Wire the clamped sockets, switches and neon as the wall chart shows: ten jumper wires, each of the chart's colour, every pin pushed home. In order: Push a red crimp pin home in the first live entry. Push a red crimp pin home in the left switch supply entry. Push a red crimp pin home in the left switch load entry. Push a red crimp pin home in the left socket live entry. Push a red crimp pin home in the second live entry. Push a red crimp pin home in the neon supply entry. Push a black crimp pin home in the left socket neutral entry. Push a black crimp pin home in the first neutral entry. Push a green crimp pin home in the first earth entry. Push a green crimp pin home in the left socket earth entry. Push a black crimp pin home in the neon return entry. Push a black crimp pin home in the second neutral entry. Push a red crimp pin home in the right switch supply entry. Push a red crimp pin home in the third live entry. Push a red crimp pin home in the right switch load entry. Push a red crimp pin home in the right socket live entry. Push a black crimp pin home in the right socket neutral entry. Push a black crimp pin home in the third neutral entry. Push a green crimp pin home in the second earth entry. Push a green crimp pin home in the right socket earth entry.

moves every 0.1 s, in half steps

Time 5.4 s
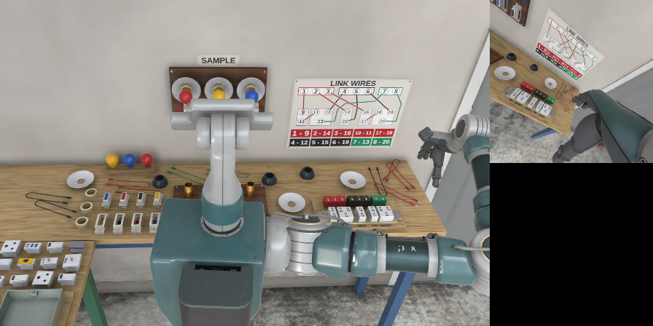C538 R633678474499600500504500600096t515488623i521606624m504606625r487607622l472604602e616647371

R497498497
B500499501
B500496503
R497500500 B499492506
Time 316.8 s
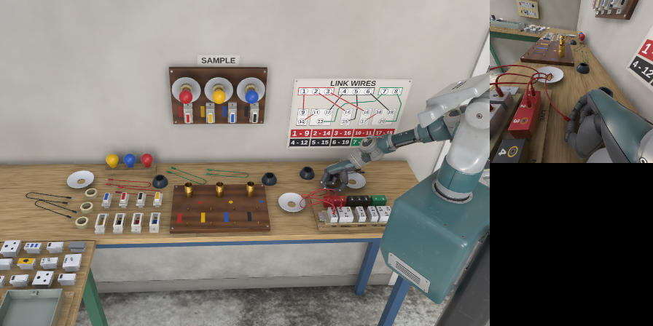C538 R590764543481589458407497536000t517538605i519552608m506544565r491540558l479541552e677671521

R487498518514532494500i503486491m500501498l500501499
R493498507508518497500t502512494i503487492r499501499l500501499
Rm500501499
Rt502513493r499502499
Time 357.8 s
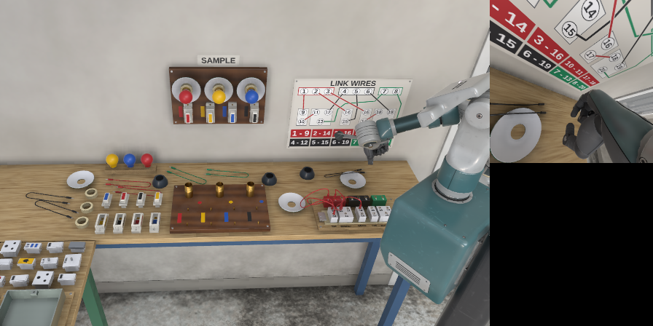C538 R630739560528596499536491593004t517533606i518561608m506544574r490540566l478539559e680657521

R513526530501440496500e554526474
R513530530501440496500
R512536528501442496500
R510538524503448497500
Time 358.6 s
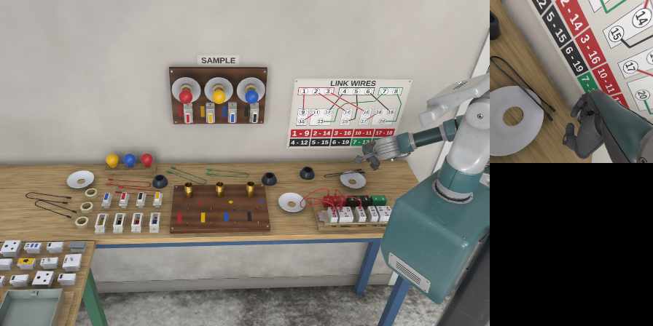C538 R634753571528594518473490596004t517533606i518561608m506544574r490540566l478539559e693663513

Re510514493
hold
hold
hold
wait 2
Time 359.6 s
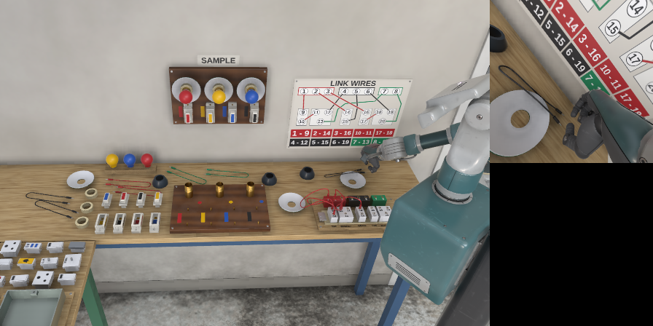C538 R632756571512598514471490595004t517533606i518561608m506544574r490540566l478539559e698666510

R490528493486488548500
R490530496486488545500
R491530494489490537500
R494524494492494526500
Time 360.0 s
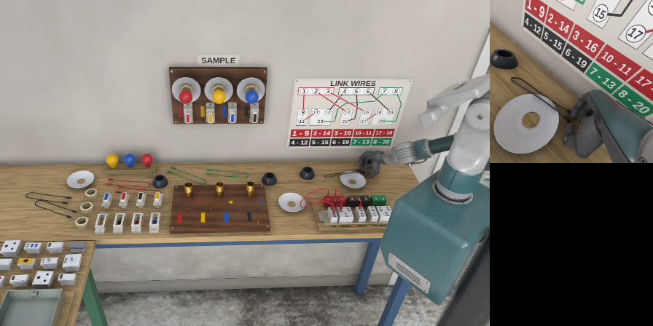C538 R628763569478597503466489594004t517533606i518561608m506544574r490540566l478539559e701667507

R496518496494496514500e499514499
R497512497499498507500
hold
R500506497500500500500
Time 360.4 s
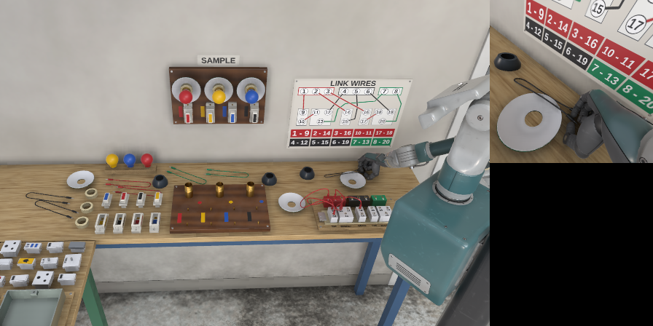C538 R628765569473596501466489593003t518535605i518561607m506544574r490540566l478539559e701669507

Rt500498502
Rt500498502
Rt500497502
hold
Ri500501501
Rt500496503
R500504497t500501502i500497501
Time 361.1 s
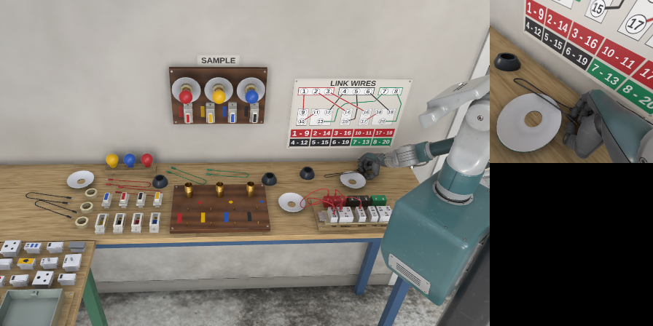C538 R628765569473596501466489593003t518534605i518561607m506544574r490540566l478539559e701669507

R499500499t500503501i500496500
R499498501i500495500
R497498503t500503501i501495500
Rt500502500i501495500
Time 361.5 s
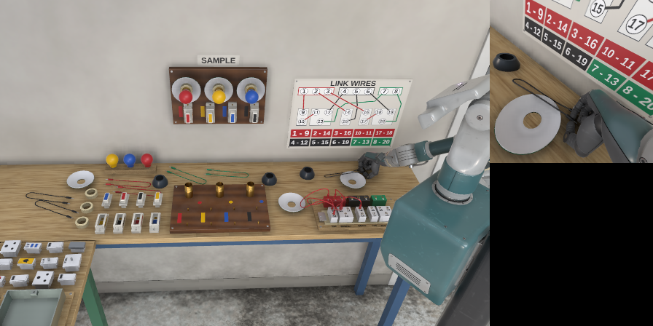C538 R628765570473596501466489593000t518537606i519556608m506544574r490540566l478539559e701669507

Rt500499499i500499499
Rt501510492i502489492m500500498r500500498l500500499
Rt503520485i504481485m500500497r500500497l501500497
R500498497t504524483i505479483m500500497r500500497
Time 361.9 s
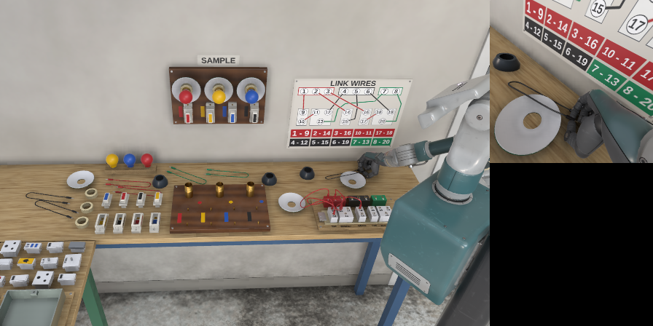C538 R627765570473596501466489593000t518538604i520553606m506544573r490540565l478539559e701669507

R500492497t503518489i503484488m500500497r500500497l501501497
R500486497t503515492i503486491m500500497r500500497
R500478497t502511495i502489494m500500497r500500497l500501498
R499472499m500500497r500500497l500500498
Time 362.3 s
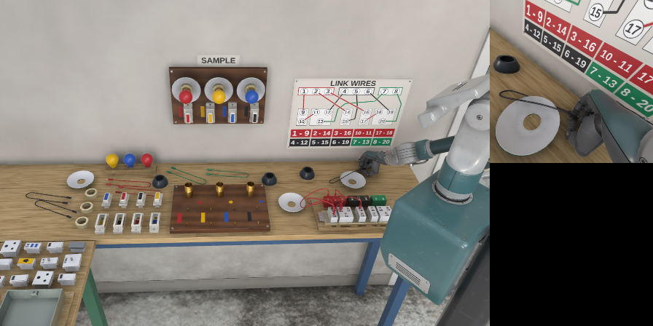C538 R628762570473596501466489593000t517541604i520551607m506544568r490540561l479540555e702668506

R499470499m500500497l500500498
R500476497i502489493m500500497r500501497l500501498
R500486497m500500497l500501498
hold
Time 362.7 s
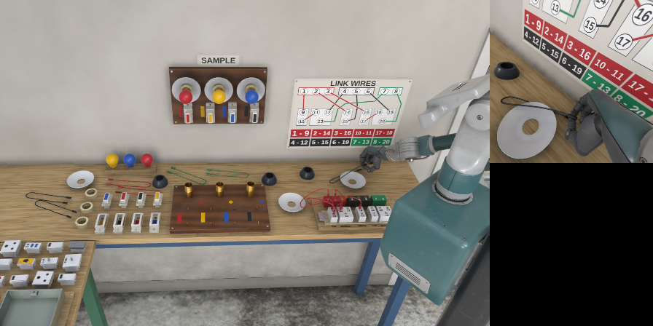C538 R628758570473596501466489593000t517541605i520551607m506544565r490541558l478541552e704667505

Ri502488492m500501498r499501499l500501499
Rt502512493
Rr500501499
Rr500501499
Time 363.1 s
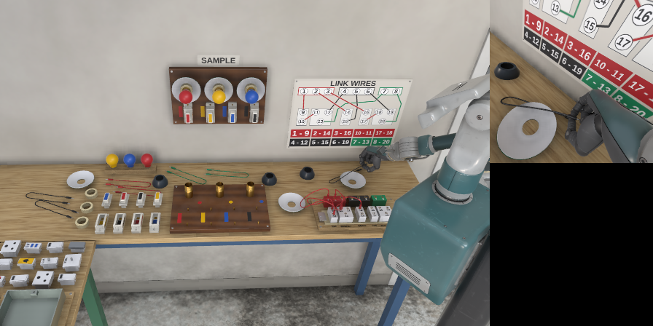C538 R628758570473596501466490593000t517541605i520550607m506545563r490542557l478542551e704667505

Rr500502499
hold
Rt502509495i502492494m500500501r500500501l500500501
Rt501500499i500501498m500499505r500497503l500500503
Rt501492501i499510500m500499508r500498508l501498507
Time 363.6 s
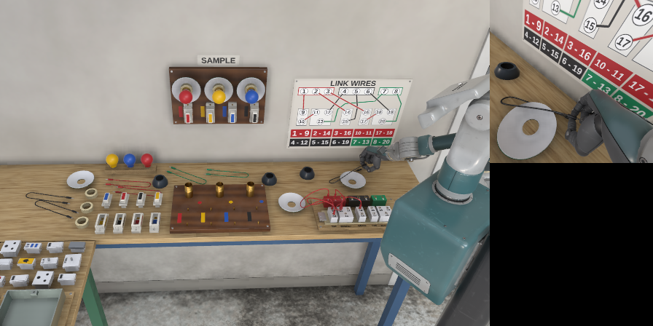C538 R628758570473596501466490593000t517541604i519552607m507544566r490541558l478542553e704667505

Rt500490503i498512501m500499509r500498508l501497507
Rt500491502
Rm500499503r500500502l500499502
Ri500501500m500500502r500500501
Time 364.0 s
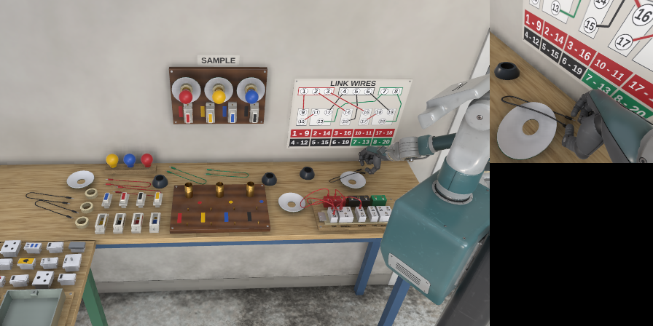C538 R628758570473596501466490593007t518531607i518563608m507543573r490540565l479539559e704667505

Rr500500501
R501498499501500496500
R501498501504502487500
R503496503508504477500
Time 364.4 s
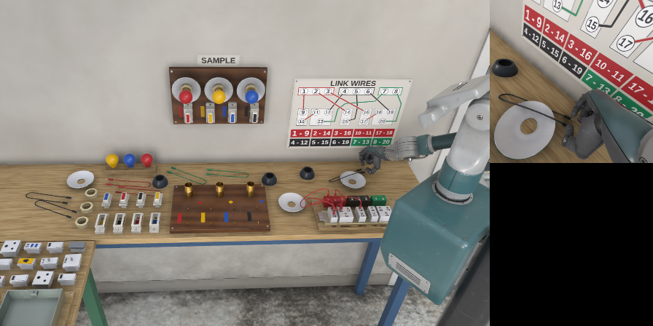C538 R628758570479598503466490593008t518531607i518563608m507543574r490540566l478539559e703667505

R503492503511504469500
R506488503515504462500
R507484501517504457500
R507484501515504459500
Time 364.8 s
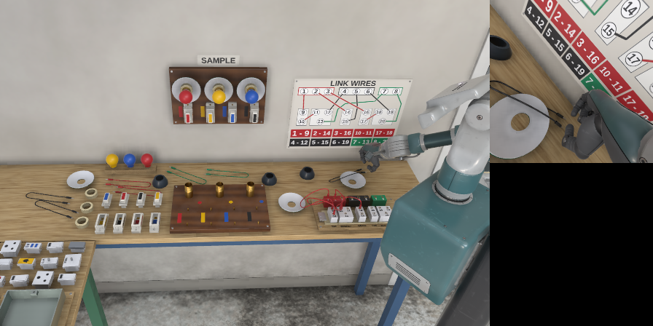C538 R631755572507599514466489593008t518531607i518563608m507543574r490540566l478539559e700667508

R507486501512504465500
R504490499510504473500
R504492499508502480500
R501494499506500489500
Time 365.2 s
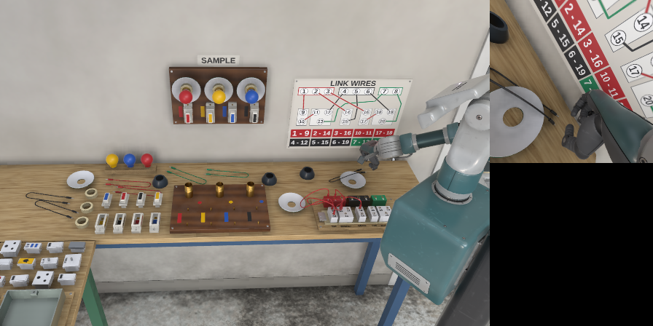C538 R632753573525595520465489593008t518531607i518563608m507543574r490540566l478539559e696667511

R500498497501500496500
hold
hold
R500498497
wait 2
R499504496494496511500t500501500i500499500
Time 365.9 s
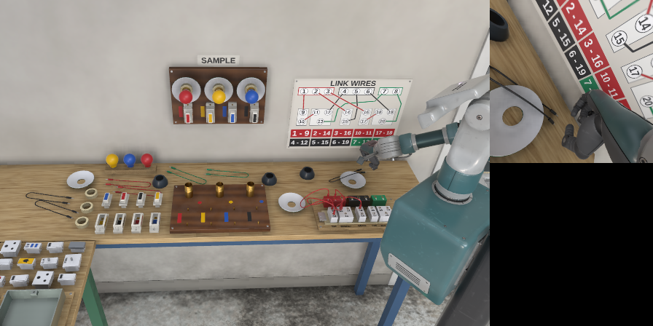C538 R632753573526595520465489593008t518531607i518563608m507543574r490540566l478539559e696667511

R497512494490490524500t500502499i500498499
R497518492486486537500t500508497i501493497m500500498r500501498l501501498
R496522490482482544500t500502499i500498499m499500500r500501500l501500500
R496526490479480547500t500506498i501494498m500500498r500500498l500500499
